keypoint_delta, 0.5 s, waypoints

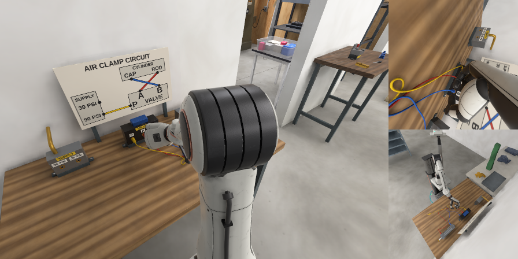R -144 600 681, 7 56 83, -97 24 -8, 12, tips 24 43 155, 25 91 156, 9 62 105, -14 56 93, -31 55 85. Base. Camera 1558, 0 63 78, 100 0 0

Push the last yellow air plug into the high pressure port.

R575499516576503464571500494t500500500i500500500m500500500r500500501l500500500 B500500500
